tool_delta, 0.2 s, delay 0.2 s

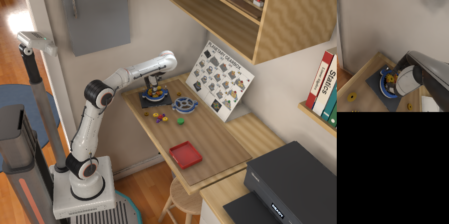R -87 1151 1482, -1 100 -1, -52 0 85, 15, tips 21 41 176, 22 90 178, 9 64 89, -14 60 80, -31 59 73. Base. Camera 1245, 1 67 75, 100 -1 0

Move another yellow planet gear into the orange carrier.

R500500508500500500486t500507498i501492498m500500500r500500500l501500500 B500500500
